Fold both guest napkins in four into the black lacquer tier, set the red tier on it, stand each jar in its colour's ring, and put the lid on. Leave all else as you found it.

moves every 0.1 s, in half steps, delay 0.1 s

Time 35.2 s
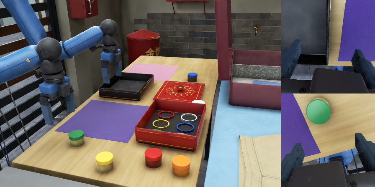C523 R428604454500600500453500412094e350566460 L464604545500600500453500412094e389571554

hold
R500496500 L500496500
R500484500e500486500 L500486500e500486500
R500470500e500470500 L500470500e500470500
R500460500e500460500 L500458500e500460500
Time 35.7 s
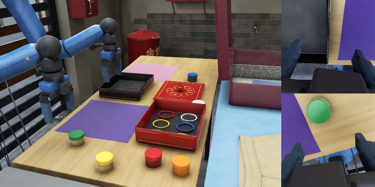C523 R428602454500600500453500412094e350565460 L465602545500600500453500412094e389570554

R497450501e500458500 L497450501e502458501
R498450499e500458500 L497450501e502458501
R500456500e502458501 L500454500e500460500
R500460500e500458500 L500458500e500458500
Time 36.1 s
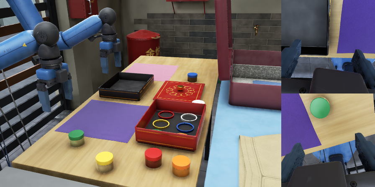C523 R428590454500600500453500412094e351553460 L464590545500600500453500412094e390559554

R500458500e500458500 L500458500e500458500
R500460500e500458500 L500460500e500458500
R500458500e500460500 L500460500e500460500
R499460502e500462500 L500460500e500460500
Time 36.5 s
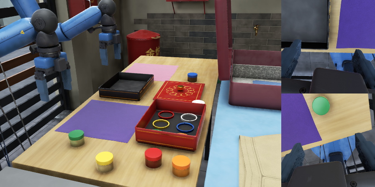C523 R428581454500600500453500412094e351544460 L465581545500600500453500412094e390549554

R500462500e500462500 L500462500e500460500
R498462499e498460499 L500462500e498460499
R498468499e497460501 L498468499e496460500
R500480500e497470501 L498480499e496470500
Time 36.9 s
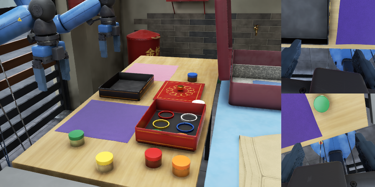C523 R428573454500600500453500412094e350535460 L465573545500600500453500412094e389540554

hold
hold
hold
R500498500
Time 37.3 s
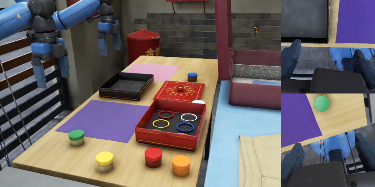C523 R428572454500600500453500412094e350533460 L464572545500600500453500412094e389539554

hold
R493496496499500497500 L492496498499498497500
R475492487497498492500 L479492489499490493500
R452488475496498487500 L458486476497480487500
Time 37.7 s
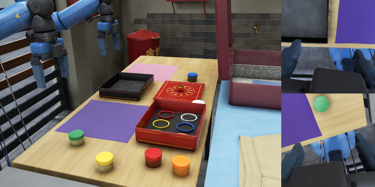C523 R426572453503600499453501412094e347535460 L463572544503600500456501410094e386540554

R425484461491496482500 L433478463497470480500
R409480450490496479500 L414472453495462475500
R397478447490496479500 L404468450494458472500
R395476446491494482500 L406468451492458471500
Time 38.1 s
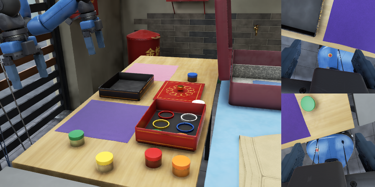C523 R407568443518598493456502410094e325543460 L446566534521598500482504402094e365544556

R395476446492494485500 L414472453493460474500
R399478448494494490500 L428476461493466478500
R404480450494496495500 L448484473495476484500
R417484457494496499500 L470492484498486490500
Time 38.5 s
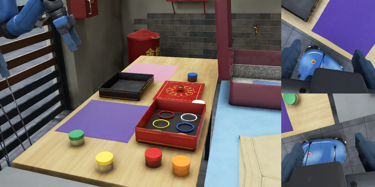C523 R384562431528596490460502408094e304545464 L429561525538593503508501400094e350544564

R440488469 L488498492499494497500
R463494481499498502500
R485498490
R497500496
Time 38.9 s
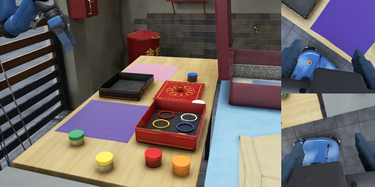C523 R375561426528595489462501407094e299544468 L428560524539592504511500401094e349544565

hold
hold
B501501500
B505505502
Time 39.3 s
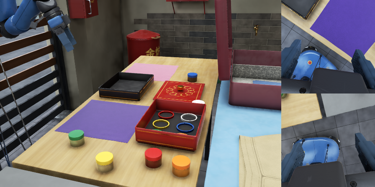C523 R375561426527596489462500407094e299544468 L428560524539592504510500401094e349544565

B511512506
B518519509
B524526511
B529531513
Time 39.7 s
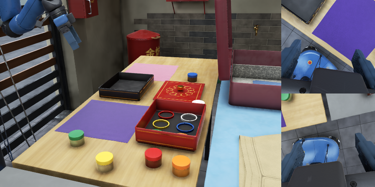C523 R386560431528595490464501407094e310544471 L437560530539592505513500401094e358544569

B533535515
B535538517
B536540518
L497498501 B537541518
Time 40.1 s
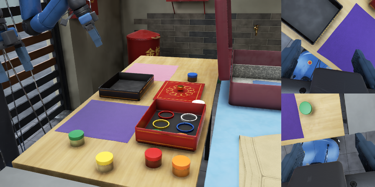C523 R413561443528596491469500405094e334544478 L459560544538592507518500402094e377544579

B537540518
B535538517
B532535516
B528531514
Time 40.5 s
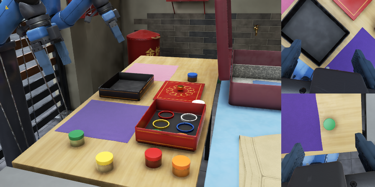C523 R440561456528596492474500403094e358544487 L479561560538592509523500403094e396544590

B524526511
B519519508
B512512506
B505506503
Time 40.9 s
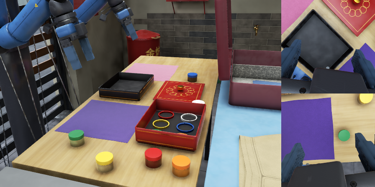C523 R453561464528596493477500403094e371544493 L490561569537592510526500403094e406544596

hold
hold
hold
hold
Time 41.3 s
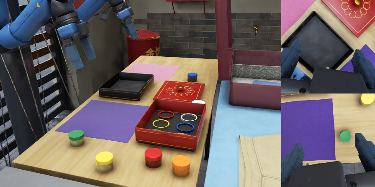C523 R452561464529596493477500403094e371544493 L489560569538592510526500403094e406544597

hold
R502510501498488504460 L501508494501512503460
R496522498497472505460 L495514484504526505460
R491536495495456509460 L488522476508542506460
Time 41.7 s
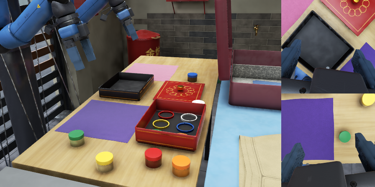C523 R453563464527596495487499401094e371544493 L489562568537593508517502401094e405544597

R488544494494444511500 L485528468510554507500
R488550492494438512460 L484532462509562509462
R490552493494436512474 L484534462511564510500
R492552494494434512500 L484536465511564510500
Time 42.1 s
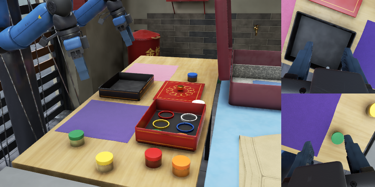C523 R450574462519598502533495406054e372544494 L486569560532595500471509405045e404544598

R490552493493434514500 L485536463511564510500
R488552492493434514500 L483536464511564510500
R488552492494434512500 L483534464511564510500
R488550492492436512500 L483534464511564510500
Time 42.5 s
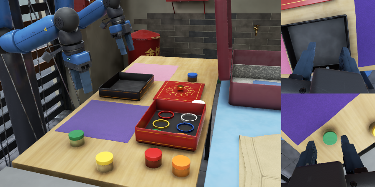C523 R448586460507600503575496434045e373544493 L482577552523597494429512431045e406544598

R488546492492442512500 L482534466511564510500
R492534494495456509500 L482534466511564510500
R496522495497470505500 L483534467511564510500
R499510497498484504500 L483534467511564510500
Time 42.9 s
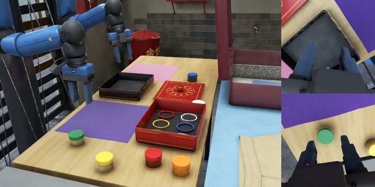C523 R446594459500600500593500464045e374544492 L479585544512599494404510474045e410544595

R500502500 L483534468511564510500
L483532468509562509500
L485528472509556509500
L489522478507542508500
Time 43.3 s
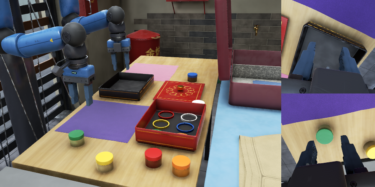C523 R446594459499600500594501466045e375544492 L475592537502600498402503521045e415545592

L492514485504528505500
L496506495502514501500
L498500499500504500500
L500500500
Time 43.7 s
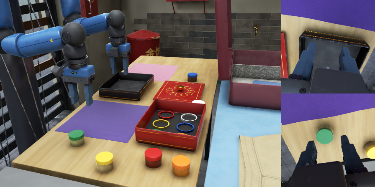C523 R446594459499600500594501466045e375544492 L474594535500600500406500534045e417545590

hold
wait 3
R498498499 L498498499
hold
hold
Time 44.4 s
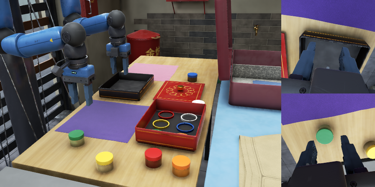C523 R446594459499600500594501466045e374544492 L474594535500600500406500534045e417545590

hold
R503522508 L497522494
R507548517 L493548483
R511576526 L490576472
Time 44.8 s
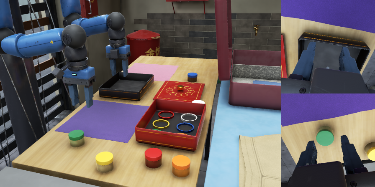C523 R447599461499600500594501466045e374544492 L473599533500600500406500534045e417545590

R515598532 L489596465
R514604530 L489604469
R511598522 L491598478
R505574512 L497574489
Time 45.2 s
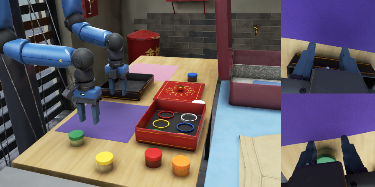C523 R450622467499600500594501466045e376544491 L471621527500600501406500534045e420544585

R500546504 L499546497
R499524502 L500526500
R499514502499498497460 L499514502498500499460
R500508500499498497460 L499508502500500500460
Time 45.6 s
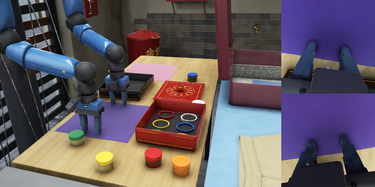C523 R450628467500600500594500466045e378545490 L471629526500600500406500534045e422544584

R498506499500500500460 L498506499500500500460
R500506500500500500490 L500504500500500500490
R500504500500500500490 L500504500500500500490
R498504499502500501490 L500504500500500500490
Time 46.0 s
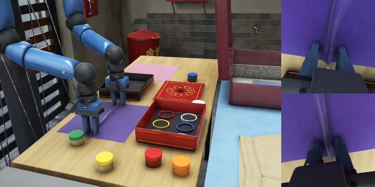C523 R450629467500600500594500467027e378544490 L471629526500600500406500534033e422544584

R498504499502500501490 L500504500500500500490
R498504499500500500490 L500504500500500500490
R500504500500500500493 L500504500500500500490
R500504500500500500492 L500504500500500500490
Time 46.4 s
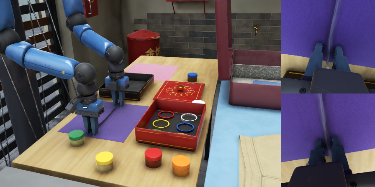C523 R450629467500600500594500467017e378545490 L471629526500600500406500534023e422544584

R498504499500500500492 L499504502500500500490
R497504501500500500491 L499504502500500500490
R500504500500500500495 L500504500500500500494
L500504500500500500494
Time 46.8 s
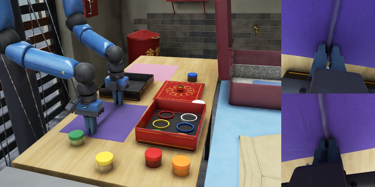C523 R450629467500600500594499467008e378545490 L471629526501600500406500534013e422544584

L500504500499500502494
L500504500499500502494
L500504500500500500495
hold
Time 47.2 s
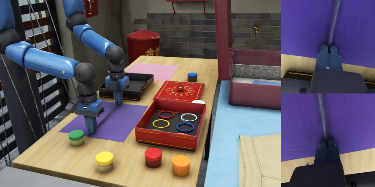C523 R450629467500600500594500467002e378545490 L471629526500600500406500534003e422544584

hold
L500504500500500500495
hold
hold
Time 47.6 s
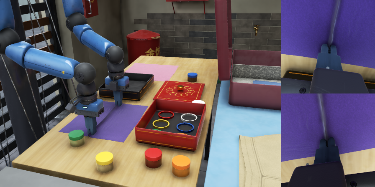C523 R450629467500600500594499467002e378545490 L471629526500600500406500534002e422544584

R494484503 L494484503
R487460504 L488460505
R480438508 L480440508
R472428510 L474428511
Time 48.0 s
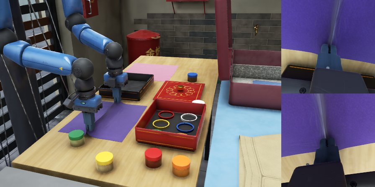C523 R447621468500600500594500467002e373544492 L469621527500600500406500534002e419544587

R466422514499500497500 L466422514499500497500
R461422514498500495500 L459420515498500495500
R459422515498500495500 L458422516498500495500
R456422516498500495500 L458424516498500495500
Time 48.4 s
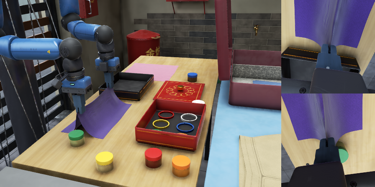C523 R439604471504600499594496467002e361542496 L460604530504600498406504534002e412544596

R458424516497500494500 L456424516498500495500
R459428515497500494500 L458426516498500495500
R467442512498500495500 L467442512498500495500
R478462509 L478462507
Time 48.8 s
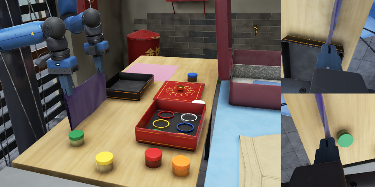C523 R430589474509600497594491467002e349539499 L452589533509600497406509534002e408543604

R501494498502502505500 L500494500502500505500
R522524491504502513500 L522524491505500512500
R536542487507500517500 L536542487508500515500
R540548484507500517500 L540548484507500517500
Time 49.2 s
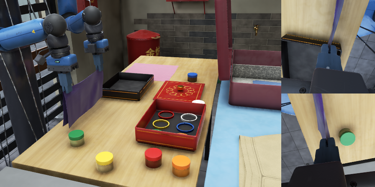C523 R433592473501600500594499466002e357541497 L454592532501600500406501534002e411544599

R540548484507500517500 L541548485507500517500
R541546485507500517500 L541546485505500516500
R545546483506500514500 L544546484504498513500
R549548483504500513500 L549548483504498513500
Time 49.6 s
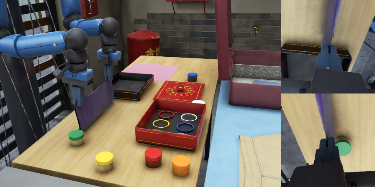C523 R442601470489599504593512466002e370544493 L463601529490599504406489534002e417545590

R552550482503500513500 L551550479504500513500
R550550481503500511500 L550550481505502512500
R545548483504500509500 L547550484504500509500
R540546484503500508500 L541548485503500508500
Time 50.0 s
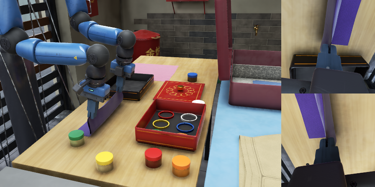C523 R454614466479597508592523467002e391544486 L475614525479597508408477533002e432542575

R539546486503500508500 L539546486503500506500
R538546488503500506500 L536546487503500506500
R533542488502500505500 L531542487502500505500
R526534489502500505518 L525534491502500505518
